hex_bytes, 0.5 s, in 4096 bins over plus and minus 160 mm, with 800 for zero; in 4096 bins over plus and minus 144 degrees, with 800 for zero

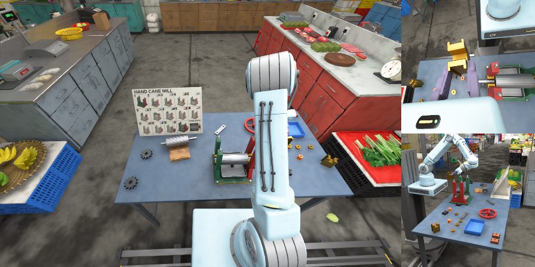R 319 463 404, 12 51 -85, -99 0 -14, 29. Base. Head 0 49. Camera 778, 0 76 65, 100 0 0

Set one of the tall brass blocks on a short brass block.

73AE7D68A7D880581BBC0800800800800800
